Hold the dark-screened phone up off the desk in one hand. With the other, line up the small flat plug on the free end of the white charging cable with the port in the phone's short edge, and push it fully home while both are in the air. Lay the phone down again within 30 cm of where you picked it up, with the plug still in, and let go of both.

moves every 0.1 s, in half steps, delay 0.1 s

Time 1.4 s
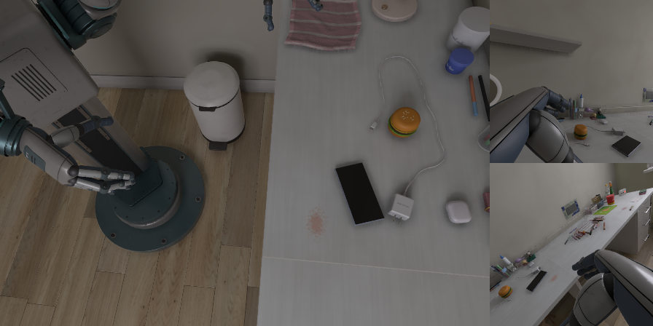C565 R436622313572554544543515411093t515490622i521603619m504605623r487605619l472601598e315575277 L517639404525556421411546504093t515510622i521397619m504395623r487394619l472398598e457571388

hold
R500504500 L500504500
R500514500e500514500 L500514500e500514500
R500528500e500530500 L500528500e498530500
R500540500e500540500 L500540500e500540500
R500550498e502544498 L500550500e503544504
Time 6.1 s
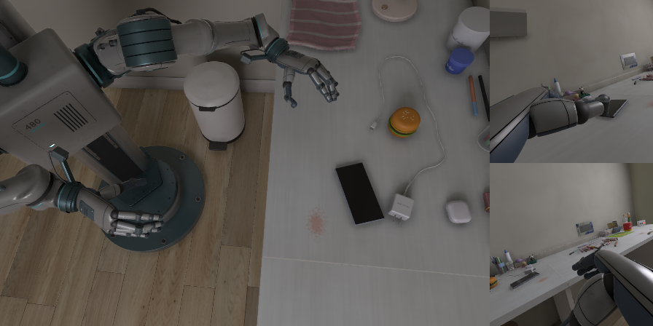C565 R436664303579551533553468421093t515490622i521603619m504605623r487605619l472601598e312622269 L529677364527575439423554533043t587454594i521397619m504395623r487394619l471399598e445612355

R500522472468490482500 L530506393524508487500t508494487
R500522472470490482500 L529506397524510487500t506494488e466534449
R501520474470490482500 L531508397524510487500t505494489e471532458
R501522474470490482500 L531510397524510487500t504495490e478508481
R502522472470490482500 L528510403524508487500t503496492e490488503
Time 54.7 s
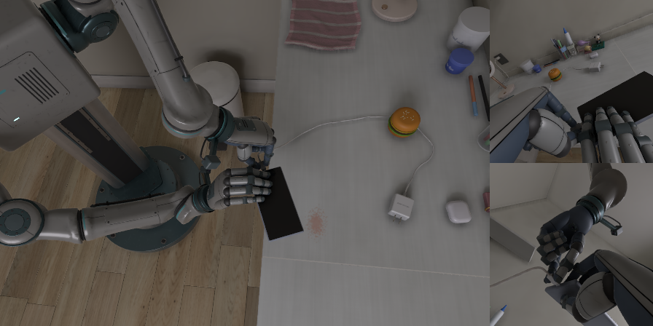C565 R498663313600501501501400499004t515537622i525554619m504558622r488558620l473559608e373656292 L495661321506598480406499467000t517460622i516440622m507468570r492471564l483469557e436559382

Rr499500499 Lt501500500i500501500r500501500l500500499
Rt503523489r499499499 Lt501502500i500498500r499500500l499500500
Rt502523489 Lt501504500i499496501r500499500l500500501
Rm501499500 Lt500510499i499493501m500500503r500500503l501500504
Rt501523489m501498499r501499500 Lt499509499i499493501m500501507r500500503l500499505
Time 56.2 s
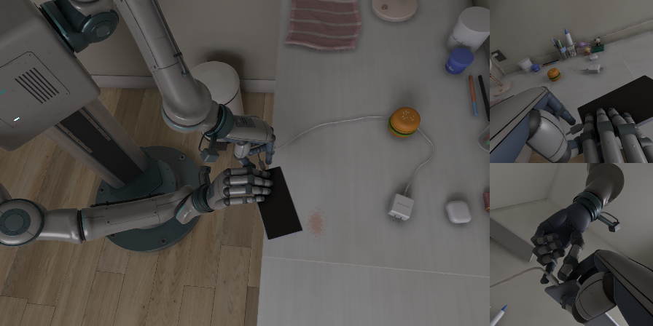C565 R498663314600501501501400499004t516537622i525554619m505557623r488558619l473559608e373656292 L495661322508596473406498467007t515471622i515434623m506465585r491469578l482468570e436558384

L499502506486500496500
hold
hold
hold
L500502500t500495500i501505499
L500502502
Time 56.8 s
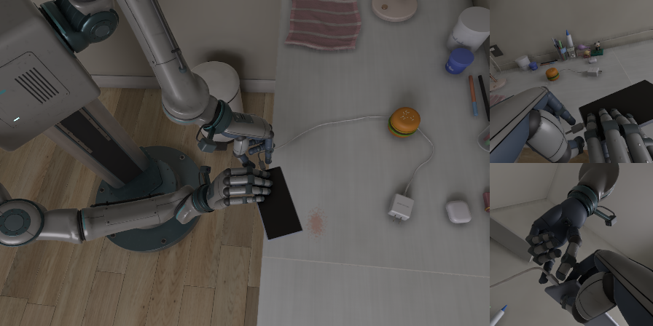C565 R498663314600501501501400499004t516537622i525554619m505557623r488558619l473559608e373656292 L495661322509593465406497467007t515471622i515434623m507464587r491469578l482468570e435558386

Li500503499
Lt500496500i499498500
L500500500t500496500i499497501
Li499492501
Lt500496500
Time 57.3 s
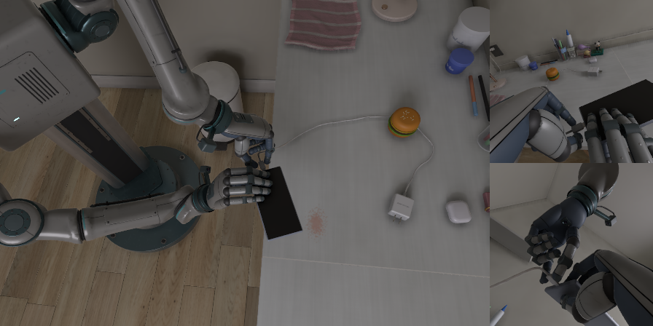C565 R498663314600501501501400499004t516537622i525554619m505557623r488558619l473559608e373656292 L495661322509593465406497467000t515464622i515436622m507464587r491469578l482468570e435558386

Lt500496500
Lt500496500i500498500
Lt500496500
Lt500496500
L500500498t500497498i500506499m500501499l501500500
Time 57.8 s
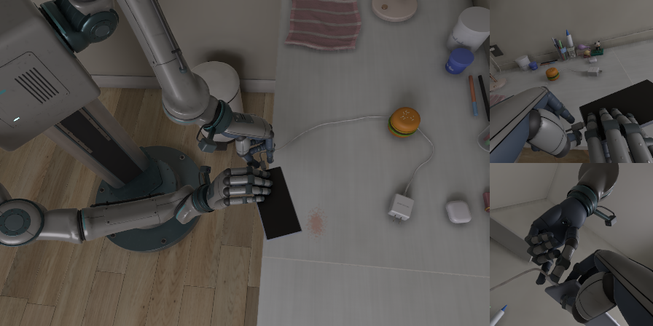C565 R498663314600501501501400499004t516537622i525554619m505557623r488558619l473559608e373656292 L495661322509593465406497467000t515461622i515430623m507463587r491469578l482468570e435558386

L500500496t501496498i501508499m500502496r500501497l501500498
L503500494t500496498i501507499r500501496l501501496
L503500492500504500500m500502496r500501496l501501496
L503500492t502483492i502516496m500502496r500501496
L503500492t505470483i505529489m500502496r500501496l501500497
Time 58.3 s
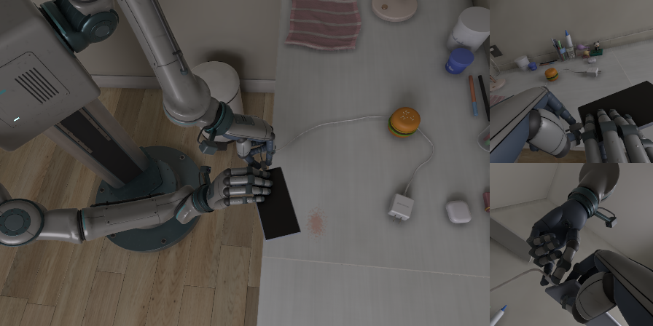C565 R498663313600501501501400499004t515537622i525554619m505557623r488558619l473559608e373656292 L496662321509593465405497469000t515460622i516436622m506464585r491470574l482469566e436558386

L501498492t506466479i506533486m500502496r500501496l501500496
L501498490500498500500m500502496r500501496
L501498490m500502496r500501496l501500496
L501498492m500501496r500501496l501500496
Lt508469481i506533486m501501496r500501496
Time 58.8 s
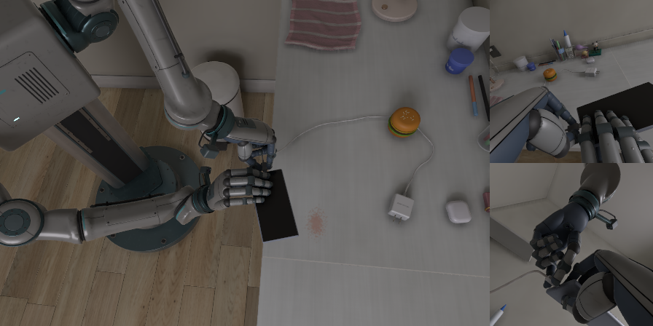C565 R498663313600501500501400499004t514537622i525554619m505557623r488558619l473559608e373656292 L496662319509593466405497468000t513458621i516438622m506464582r492471570l483469561e436559385

L500498496m501501496r500500496l501500497
hold
Lt509469481m500501496r500500497
hold
L500498496m500501496r500499498
L501498494t510469481m500501496
L501498492
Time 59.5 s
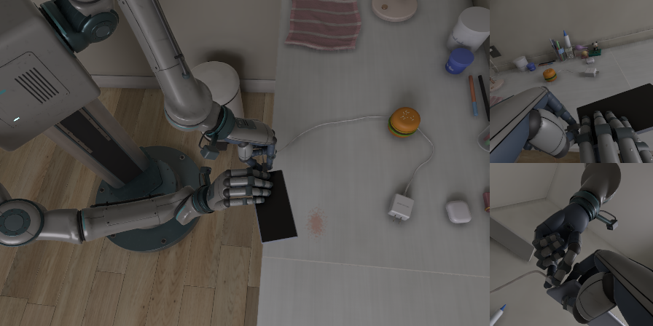C565 R498663313600501500501400499004t513537622i525554619m505557623r488558619l473559608e373656292 L496661319509593466405497468000t513458620i516438622m507464577r492472565l483469556e437559384

L501498490m500501496
L499498490
L499498490
L501498488t511469481m500501498
hold
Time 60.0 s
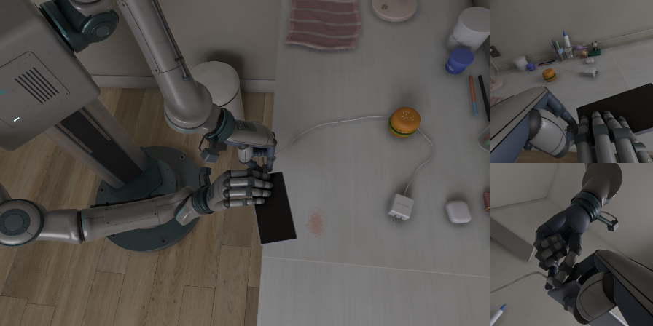C565 R498663312600501500501400499004t511537622i525554619m505557623r488558619l472559608e373656292 L496662318509594466405497468000t512457620i516438622m507466573r492471564l483469556e437559384

L501496492498500500500
Lm500501498
hold
hold
L500498500t509477488i504524492
L499500508t503493497i501507498m500500501r500500499e490496501
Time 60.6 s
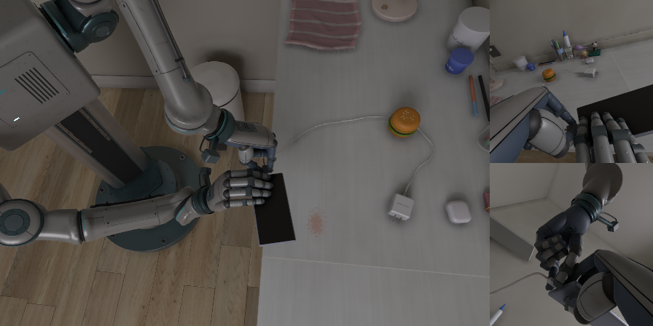C565 R498663312600501500501400499003t510537621i525554619m505557623r488558619l472559608e373656292 L497662317509593466406497467000t512457620i516438622m507467571r492471564l483469556e437559383

L498500514t500501500i500499500r500500501e488494502
L498498516t500503500i499497500r499500500e493496507
L498500516t500506500i499495501r500500501l500500501e497496510
L500502514t501524500i499482500m500500506r500500504l499500502e499498508
L500500512t502535501i500472499m500499505r500501506l499500508e499498508
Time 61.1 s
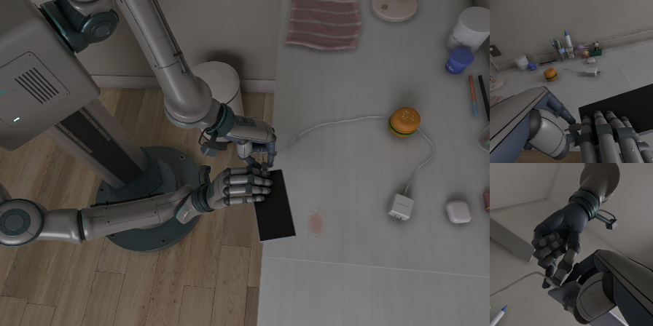C565 R498663314600501501501400499004t511537622i525554619m505557623r488558619l473559608e373656292 L496662321509593465405497468000t512461621i515434623m507467572r492471565l483469557e435558385

L499498512t502536501i500468495m500498510r499498509l500501508e497498508
L499492512t502525500i501481496m500498506r499498508l500499509e495496511
L499484512t501514500i500492498m500498508r500499503l500500505e492494519
L498472518m499498506r500499503e488490529
L495470524502500500500r500499502l500499502e474486527
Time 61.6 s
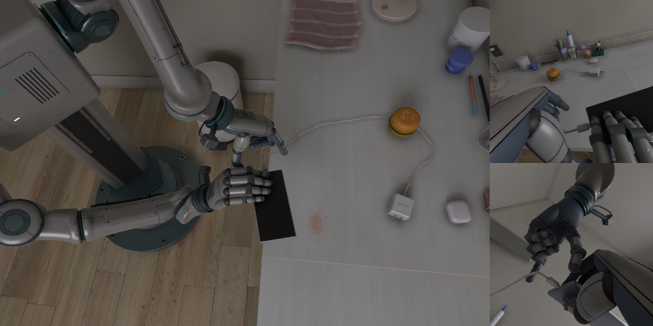C565 R498663314600501501501400499004t511537622i525554619m505557623r488558619l473559608e373656292 L496660324509593465405497468055t515502622i515401620m507465582r492470576l483469567e434557388

L491478527503500504500l500499502e423478470
L496478516500498500500m500500501l500499502e378484414
L504476500l500499502e406494430
L502488496498500498500e467502474
Le497500496
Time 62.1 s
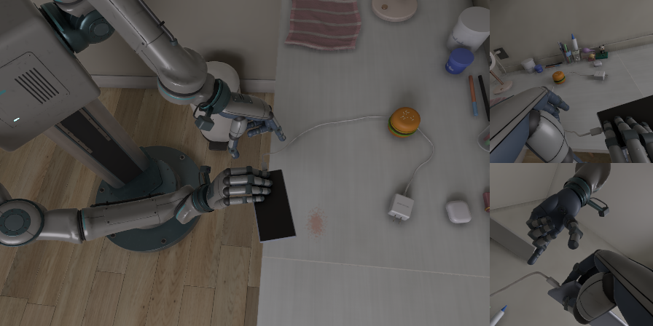C565 R497663313600501501501400498004t511537622i525554619m505557623r488558619l473559608e373656292 L495653328510593466406498467058t515505622i515401620m506464587r492469578l482468569e414554379

hold
Ll500500501
hold
hold
hold
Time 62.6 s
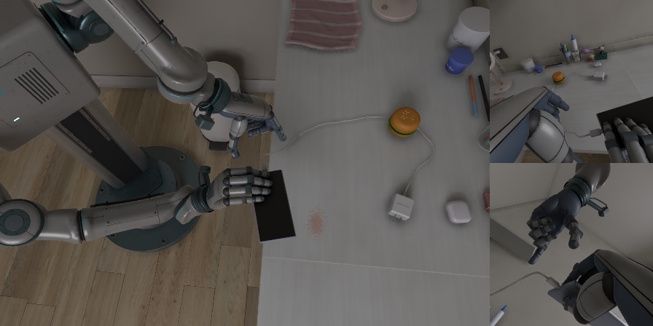C565 R497663313600501501501400499004t511537622i525554619m505557623r488558619l473559608e373656292 L495653328509593465406497467058t515505622i515401620m506464587r492469578l482468570e414554379

hold
hold
R500500500 L500500500
R500510500e500510500 L500510500e500510500
R500526500e500528500 L500526500e500528500
R500540500e500540500 L500542500e498540498
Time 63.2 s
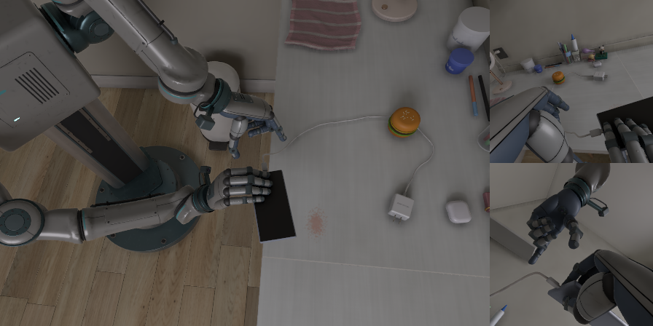C565 R498665314600501501501400499004t511537622i525554619m505557623r488558619l473559608e373659292 L495655328509593465406497467058t515505622i515401620m506464587r492469578l482468570e414556378

R500548500e502544502 L500548500e499544494
R500548500e501542504 L500548500e499544492
R500544502e502542502 L500544502e500542496
R500530500e499538496 L500532500e501538510
R500512500e497522494 L500514500e500524514
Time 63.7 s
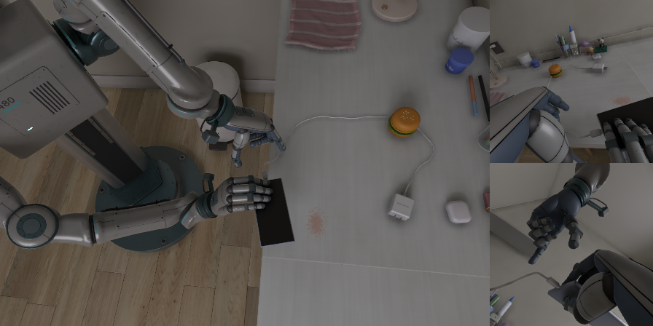C565 R498677314600501501501400499004t511537622i525554619m505557623r488558619l473559608e373671292 L496667328509593465406497467058t515505622i515401620m506464587r492469578l482468570e414568378

Le501508508
hold
hold
hold
hold
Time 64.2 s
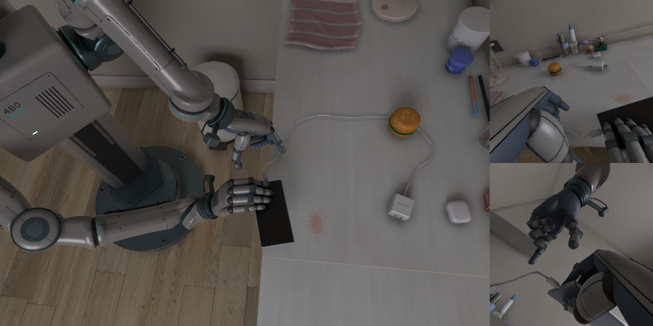C565 R498678314600501501501400499004t511537622i525554619m505557623r488558619l473559608e373671292 L496668328509593465406497467058t515505622i515401620m506464587r492469578l482468570e414569379

R498504502502494500500
R494510503502488500500
R491516505504484502500
R489520507506478503500
R489522509504476502500
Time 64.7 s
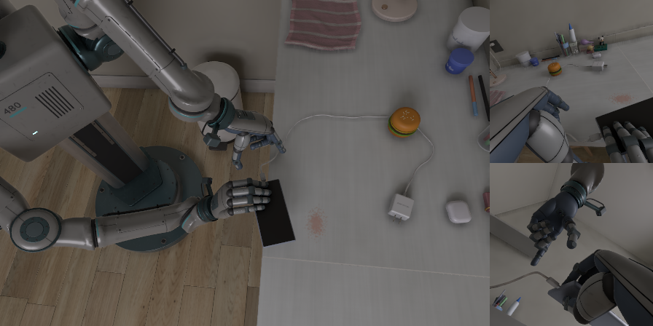C565 R496681315599502511503400496004t511537622i525554619m505557623r488558619l473559608e373670291 L496668328509593465406497467058t515505622i515401620m506464587r492469578l482468570e414569379

R489522509504476502500
R491526509504478502500
R493530507504482502500
R496534503502490500500
R498530502
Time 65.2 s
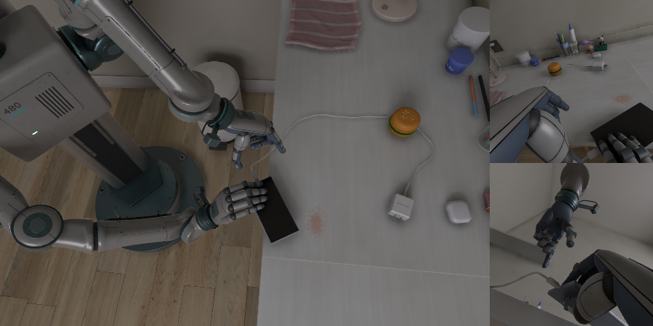C565 R494687317596504529506400493004t511537622i525554619m505557623r488558619l473559608e374670292 L496668328509593465406497467058t515505622i515401620m506464587r492469578l482468570e414569379

R498520500
R500506500
hold
hold
R500504500
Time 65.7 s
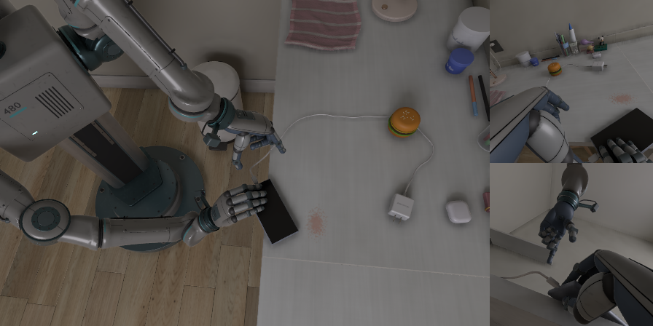C565 R493692318595503530505400493004t511537622i525554619m505557623r488558619l473559608e376672295 L496668328509593465406497467058t515505622i515401620m506464587r492469578l482468570e414569379

R500508500
R500506500
hold
R500502500
hold
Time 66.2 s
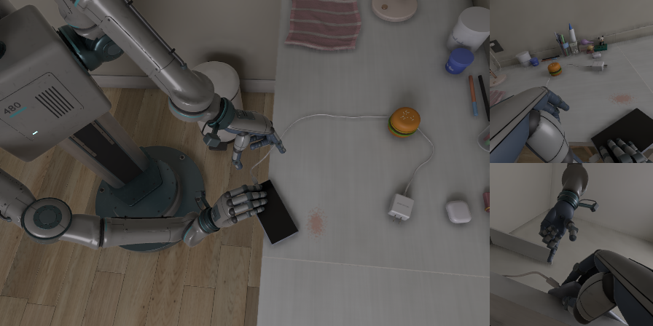C565 R493693317595503530505400493004t511537622i525554619m505557623r488559619l473559608e376672296 L496668328509593465406497467058t515505622i515401620m506464587r492469578l482468570e414569379

hold
hold
Rt504512496i498493497m499500500r500499500
Rt501500500i500501500m500499500r500499500
Rt500498500i500502500m500502500r500502500l501501500
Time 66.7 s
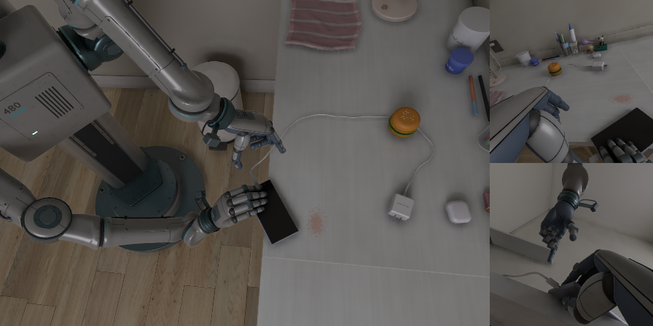C565 R493693317595503530505400493004t511537622i526554619m504558623r488559620l473559608e376672296 L496668328509593465406497467058t515505622i515401620m506464587r492469578l482468570e414569379

Rt500496500i501504501m501504500r500504500l500503500
Rt501487499i502513502m501512499r500512500l500514500
Rt502481500i501527504m500516500r500516500l498519499
Rt503485500i499524503m499512499l499516499
Ri495513501m499509500r500509499l500509499
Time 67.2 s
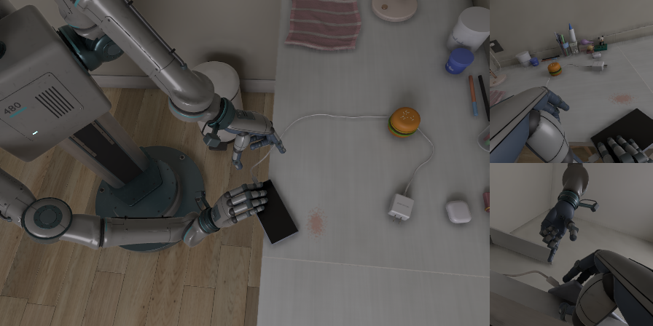C565 R493693317595503530505400493042t513519622i527579624m505573623r487575620l472577607e376672296 L496668328509593465406497467058t515505622i515401620m506464587r492469578l482468570e414569379

Ri495500499
Ri496495499r500502500
hold
Ri499499500
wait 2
R494502499500502500500
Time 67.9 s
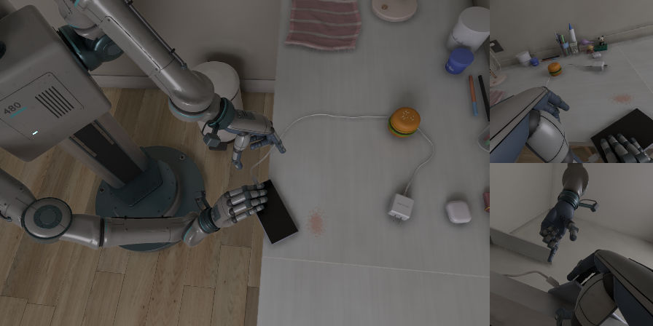C565 R493693317595503530505400493046t514517622i521578623m504578623r487579620l472580607e376672296 L496668328509593465406497467058t515505622i515401620m506464587r492469578l482468570e414569379

R484500496500508500500
R469500492500514500500e461510461
R455498488498520500500e444514451
R451498488498528502500e443520459
R461498491498532500500e452524478
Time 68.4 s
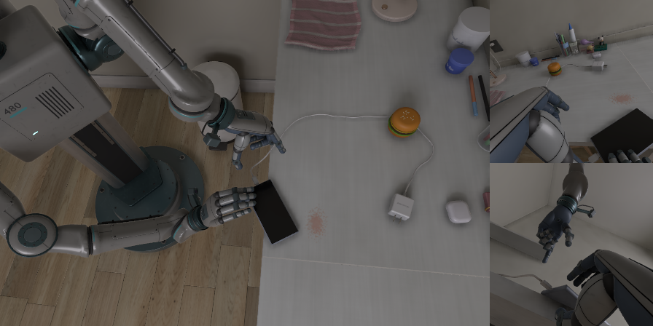C565 R486693315598504518505400493046t514517622i521578623m504578623r487579620l472580607e369674289 L496668328509593465406497467058t515505622i515401620m506464587r492469578l482468570e415569379

R472500495496536500500e464530496 L501502494502500500500
R482500496496536501500e473534509 L502506482504498500500
R486500498496536501500 L506512465508494499500
R484502498496538500500 L510516449512492500500
R486502498496538500500 L512524433516490500500
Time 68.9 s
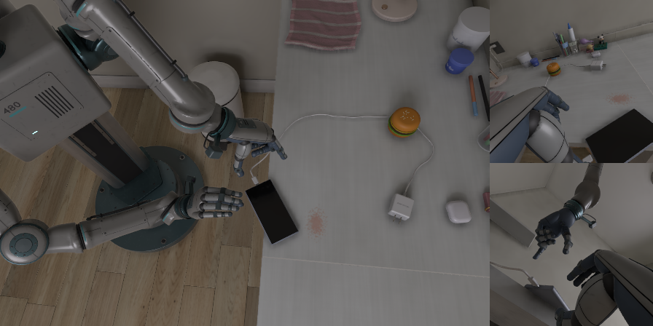C565 R479692313599505484504400495046t514517622i521578623m504578623r487579620l472580607e359682288 L496670323510595470406499465058t515505622i515401620m506464587r492469578l482468570e416570375

R488500499496536501500 L514534421520486502500
R490500499496534501500 L511544427518488502500
R490502499496530500500 L506554450e518546438
R492500499496524500500 L505550478
R494500501498518500500 L501538494
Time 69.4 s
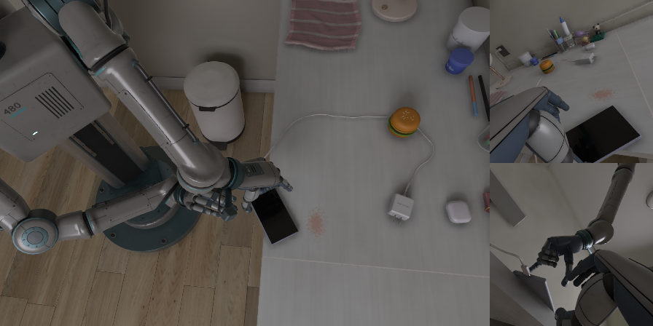C565 R476693311589504454503400498046t514517622i521578623m504578623r487579620l472580607e358690296 L499682307510598483410502457058t515505622i515401620m506464587r492469578l482468570e425581358

R496500500500510500500 L500524498
R498500500500504500500
hold
R502500500
hold
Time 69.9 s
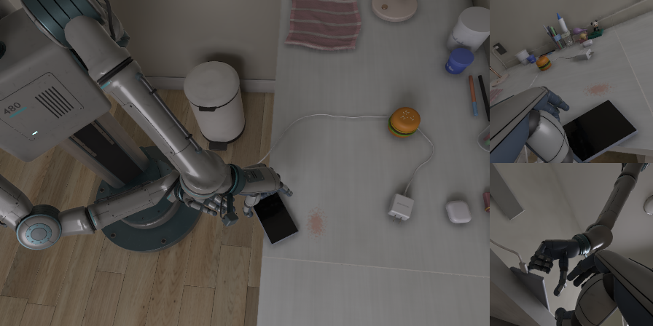C565 R475692311586504448503400498046t514517622i521578623m504578623r487579620l472580607e358692298 L499686307511598482410502457058t515505622i515401620m506464587r492469578l482468570e426584354

R500500500
L500506500
L498516498500502500500
L499522496
L500522496
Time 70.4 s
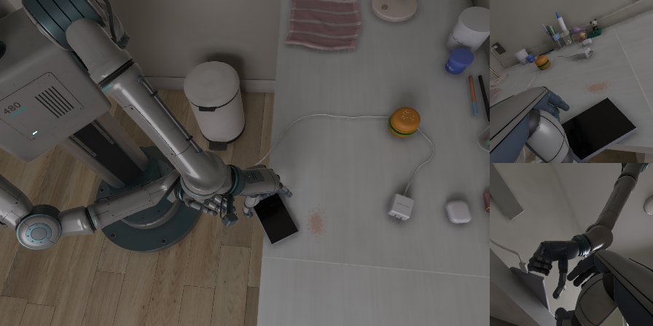C565 R475692311586504449503400498046t514517622i521578623m504578623r487579620l472580607e358691298 L499688306510598482409502458058t515505622i515401620m506464587r492469578l482468570e426585353

L500516498
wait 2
L500500500
hold
Lt500489500i500509502
hold
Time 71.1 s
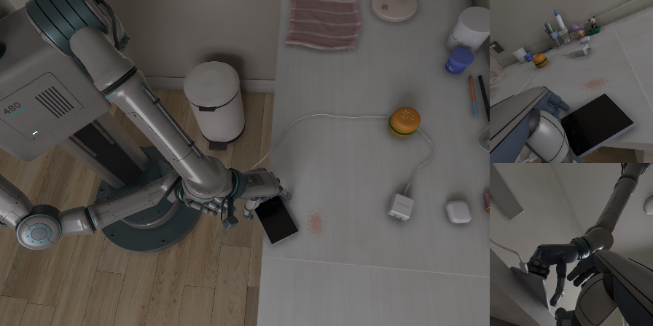C565 R475692310586504449503400498046t514517622i521578623m504578623r487579620l472580607e358691298 L499691306510598482409502458058t515505622i515401620m506464587r492469578l482468570e427587352

Lt500490500i500509502
Lt500491499i500507501
Lt500502500i500504501
Lt500498500i500502500m500500499r500500499l501500500
Lt501491500i501507501m500502496r500501496l501501497
Lt501485500i501511501l502501496
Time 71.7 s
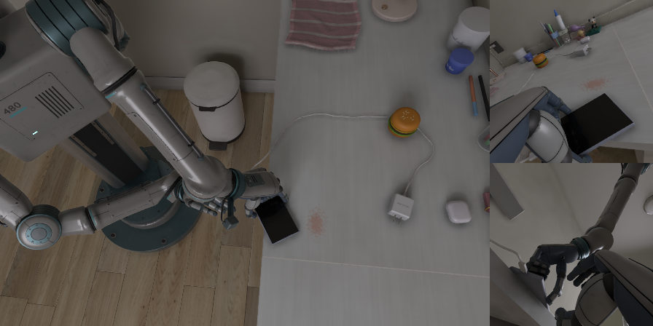C565 R475692311586504449503400498046t514517622i521578623m504578623r487579620l472580607e358691298 L499691306511598482409502458044t515496622i515410622m506464587r492469578l482468570e427587352

Lm500502496r500501496
Lt501484499i500515501m501502496r500501496l502501496
Lm501502496r500501496l501501496
Lm501501496r500501496l501501496
Lm500501496r500501496l501500496
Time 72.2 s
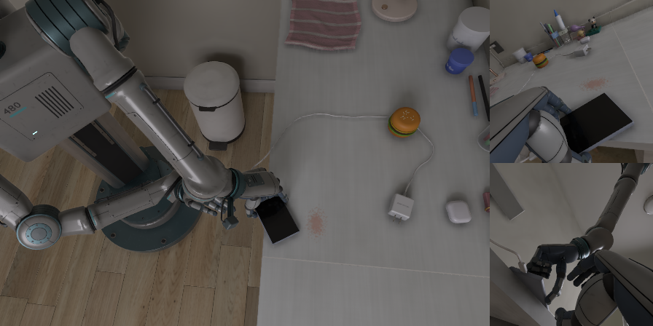C565 R475692311586504449503400498046t514517622i521578623m504578623r487579620l472580607e358691298 L499691306511598482409502458039t515493622i515411622m507467580r492470572l484470563e427587352

L500502502500504500500m500501496r500501496
L500502502500510500500m500501496r500501496l500500498
L502500502500516500500m500501496r500501496l500500498
L502502500500522500500
L502502500500530500500t499485498m500500497r500500496l500499499e497492508
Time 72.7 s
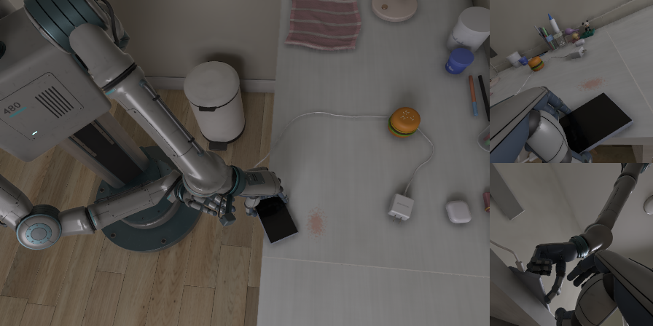C565 R475692311586504449503400498046t514517622i521578623m504578623r487579620l472580607e358691298 L499691306509598481406502466039t516493622i515410622m507468574r492472567l483470559e427586353

L504500502500536502500
L504502502500538502500
L504502502500536500500t500485499m500499498r500499497l501500499
L504500500500536500500
L504500499500538500500
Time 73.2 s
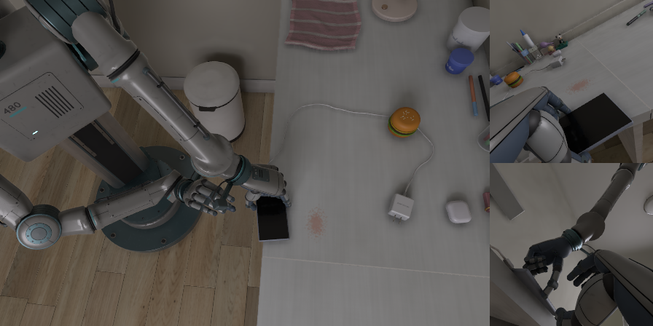C565 R475692311586503449503400498046t514517622i521578623m504578623r487579620l472580607e358691298 L500691307502598480400502502039t515493622i515411622m507468570r492471564l483469556e427583356

L504502500500538502500e469514472
L502500502500538502500e468518466
L502500500500538500500e492512483
L504502497498538500500e525500509
L506502499500536500500e543492526
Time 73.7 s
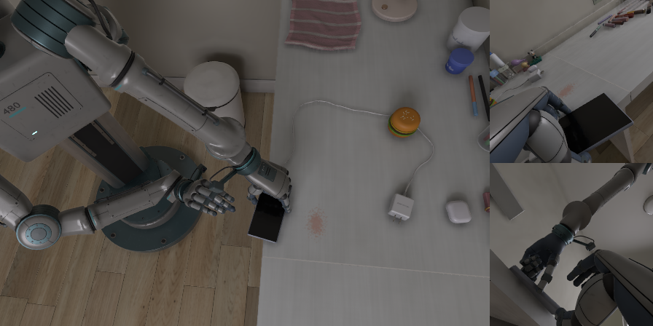C565 R475692310586503449503400498046t514517622i521578623m504578623r487579620l472580607e358691298 L500691307495598480406502534039t515493622i515411622m507467570r493471564l483469556e422586350

L504502499500538500500
L502502498500538502500
L502502498500538502500
L502502498500536502500
L502502498500536500500
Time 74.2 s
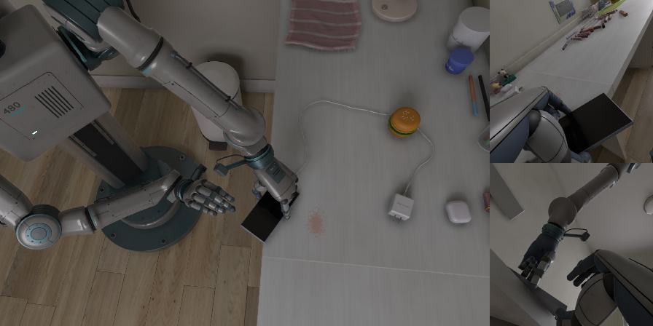C565 R475692311586504449503400498046t514517622i521578623m504578623r487579620l472580607e358691298 L501691306488598483426502567039t515493622i515411622m507467570r493471564l483469556e435585358

L502502498500534500500
L502502498500534502500
L502502498502528502500
L502502498502520500500e510512497
L500502498500510500500
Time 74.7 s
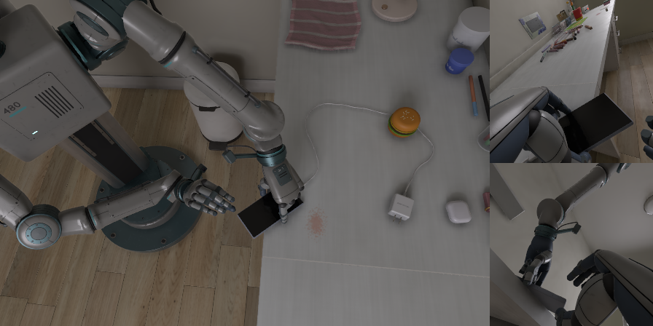C565 R475692311586504449503400498046t514517622i521578623m504578623r487579620l472580607e358691298 L502691306484598487446502584039t515493622i515411622m507467570r493471564l483469556e441587360

hold
hold
hold
R513500494
R528500485
R545500475
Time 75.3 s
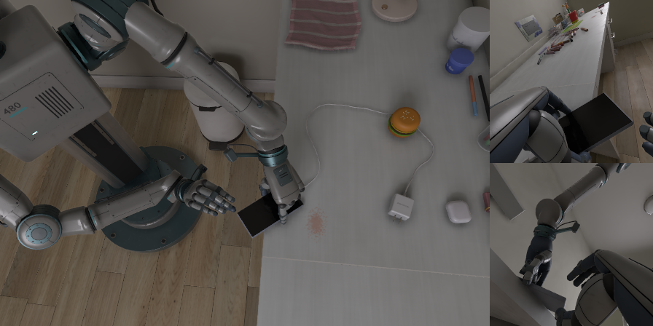C565 R476692310586503449503400498046t514517622i521578623m504578623r487579620l472580607e359691299 L501691306484598487448503585039t515493622i515411622m507467570r493471564l483469556e441588360

R554502469500502500500
R552502472e543482528
R541502479e533486526
R530500484 Lt499485499i502515501r499500499
R522500489
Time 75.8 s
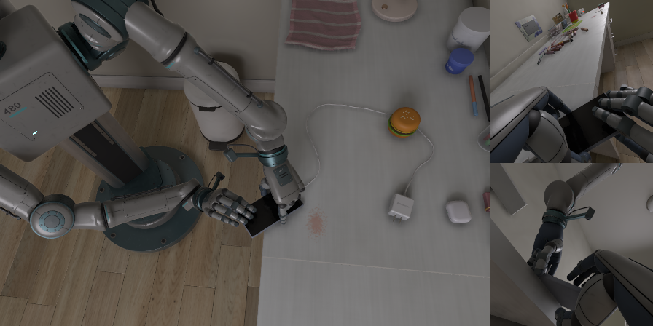C565 R489693303585503448503400498046t514517622i521578623m504578623r487579620l472580607e369686304 L501691306484598487448503585039t515493622i515411622m507467570r493471564l483469556e441588360

R511502495
hold
hold
Rt501507500i500493500m500494500r500493500l500493501
Rt500519501i501493501m499493502r498494502l498488501
